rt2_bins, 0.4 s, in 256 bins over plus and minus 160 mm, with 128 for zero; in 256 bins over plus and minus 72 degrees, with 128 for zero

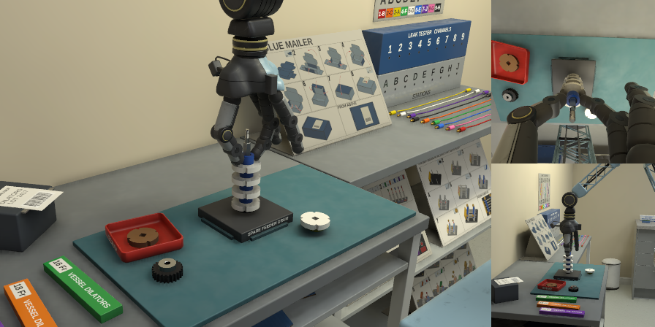R 636 38 150, 0 0 -100, -1 -100 0, 20, tips 0 -23 175, 30 100 175, 0 20 177, -30 100 175. Camera -60 639 505, 70 -60 -38, -65 -76 2

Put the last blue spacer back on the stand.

0 128 128 128 128 128 128 224 128 119 131 128 128 128 128 141 133 128 128 128
